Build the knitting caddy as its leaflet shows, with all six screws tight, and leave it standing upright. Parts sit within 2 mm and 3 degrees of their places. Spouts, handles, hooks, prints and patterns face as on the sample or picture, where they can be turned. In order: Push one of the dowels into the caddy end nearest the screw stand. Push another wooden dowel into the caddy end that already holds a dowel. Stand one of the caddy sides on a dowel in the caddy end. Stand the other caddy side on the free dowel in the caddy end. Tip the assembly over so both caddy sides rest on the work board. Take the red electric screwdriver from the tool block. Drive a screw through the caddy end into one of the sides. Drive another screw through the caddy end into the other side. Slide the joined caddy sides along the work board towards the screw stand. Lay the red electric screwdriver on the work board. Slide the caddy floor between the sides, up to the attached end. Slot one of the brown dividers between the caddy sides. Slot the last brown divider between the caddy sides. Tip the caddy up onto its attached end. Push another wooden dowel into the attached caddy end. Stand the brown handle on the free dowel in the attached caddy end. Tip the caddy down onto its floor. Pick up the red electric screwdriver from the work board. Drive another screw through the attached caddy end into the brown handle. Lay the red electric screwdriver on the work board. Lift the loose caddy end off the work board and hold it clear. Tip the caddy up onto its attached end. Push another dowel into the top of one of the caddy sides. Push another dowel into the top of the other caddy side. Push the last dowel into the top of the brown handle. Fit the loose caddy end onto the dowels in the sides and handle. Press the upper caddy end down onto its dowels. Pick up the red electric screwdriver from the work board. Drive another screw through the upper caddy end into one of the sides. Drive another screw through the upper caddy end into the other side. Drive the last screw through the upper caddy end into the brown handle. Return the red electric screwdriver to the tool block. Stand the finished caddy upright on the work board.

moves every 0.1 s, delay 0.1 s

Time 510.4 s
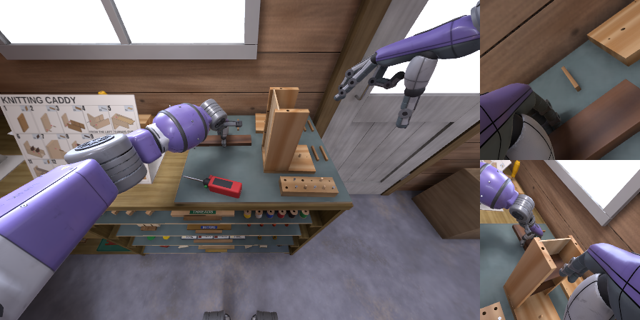C549 R563545321500600500443500582096t515487623i524606624m506606625r490540566e619542261 L483622384500600500499500400048t516486625i521423625m504423625r487423622e440561298 E500549

hold
hold
hold
hold
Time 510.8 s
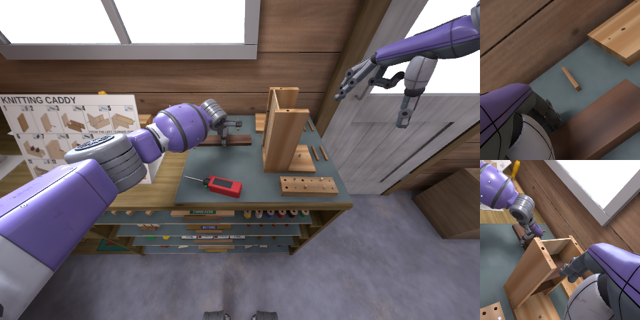C549 R563545321500600500443500582096t515487623i524606624m506606625r490540566e619542261 L483622384500600500499500400048t516486625i521423625m504423625r488424622e440561298 E500549

hold
hold
R494499502500502500500t500506501i500494501m500494500 L500496500
R486498505500505500500t500511501i500489501m500488500 L500491500
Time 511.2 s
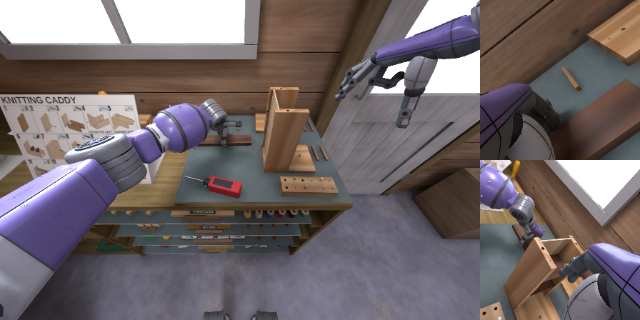C549 R562545322500600500444500583096t515488623i524604625m506605625r490540566e618542262 L483622384500600500499500400048t516486625i521423625m504423625r488424622e440561298 E500549

R475496508500510500500t500513501i500488500m500487500 L499484500500499498500t500461488
R466494511500514500500t501512501i500488500m500487500 L500480497501498496500
R460492513500516500500i500488500m500488500 L499479493504496493500
R456492514500517500500i500487500m500488500e469484540 L498482490506494490500
